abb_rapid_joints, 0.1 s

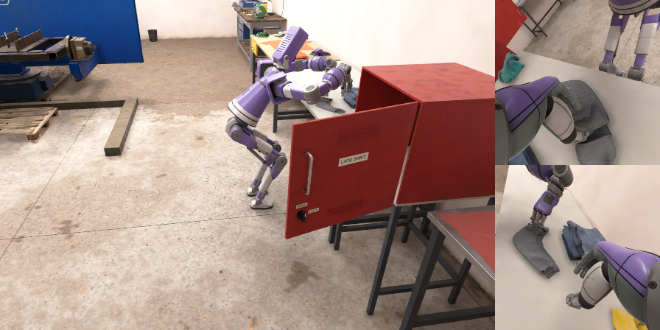R joints 146 73 -86 106 113 -69 -14, 510 -245 993, 6 7 -100, 64 76 9, 42, tips 15 18 125, 21 75 125, 4 75 126, -12 76 122. L joints 125 37 -78 90 112 -92 -66, 514 111 875, 11 19 -98, 50 84 22, 38, tips 15 -21 124, 21 -73 125, 4 -74 125, -13 -72 122. Torso joints 263. Base. Camera -467 -2408 1742, 13 86 -50, 99 -15 0
T_ROB_R: MoveAbsJ [145.8,72.6,-85.9,105.8,112.6,-68.9,-14.2], vmax, fine, tool0;
T_ROB_R: g_MoveTo 41.7;
T_ROB_R: Set_thumb [14.6,18.5,124.6];
T_ROB_R: Set_index [20.9,75.1,125.4];
T_ROB_R: Set_middle [4.0,75.3,125.6];
T_ROB_R: Set_ring [-12.4,75.6,121.8];
T_ROB_L: MoveAbsJ [125.2,37.3,-77.8,89.5,111.5,-91.9,-66.0], vmax, fine, tool0;
T_ROB_L: g_MoveTo 38.0;
T_ROB_L: Set_thumb [15.1,-20.7,124.0];
T_ROB_L: Set_index [20.9,-73.5,125.1];
T_ROB_L: Set_middle [3.6,-73.9,125.2];
T_ROB_L: Set_ring [-12.6,-72.2,121.9];
Set_torso [262.5];
Set_base [0.0,0.0,0.0];

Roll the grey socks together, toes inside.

T_ROB_R: MoveAbsJ [145.8,72.6,-85.9,105.8,112.6,-68.9,-14.1], vmax, fine, tool0;
T_ROB_R: g_MoveTo 41.8;
T_ROB_R: Set_thumb [14.7,18.2,124.6];
T_ROB_R: Set_index [20.9,74.7,125.4];
T_ROB_R: Set_middle [4.1,75.4,125.6];
T_ROB_R: Set_ring [-12.4,75.3,121.7];
T_ROB_L: MoveAbsJ [124.6,37.4,-75.7,82.8,115.2,-94.6,-71.3], vmax, fine, tool0;
T_ROB_L: g_MoveTo 32.1;
T_ROB_L: Set_thumb [15.0,-25.9,123.5];
T_ROB_L: Set_index [20.9,-70.0,124.6];
T_ROB_L: Set_middle [3.6,-71.6,124.8];
T_ROB_L: Set_ring [-12.6,-72.8,121.9];
Set_base [0.1,0.0,0.0];
